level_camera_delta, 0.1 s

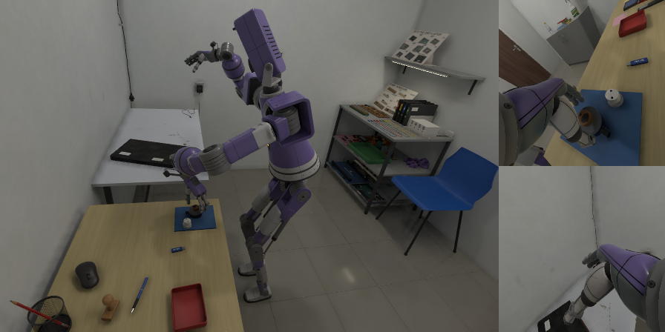R -295 292 1552, -70 67 -23, -50 -23 84, 96, tips 15 -12 123, 21 106 124, 4 106 125, -13 107 122. L -170 787 968, 0 100 0, -84 0 55, 71, tips 15 -5 125, 24 -90 126, 6 -92 125, -10 -40 66. Base. Camera 847, 5 50 87, 100 -10 0

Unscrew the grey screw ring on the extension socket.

R500500500 L500513500500501500502t500503500i500500500m500501500r500500501 B500500500
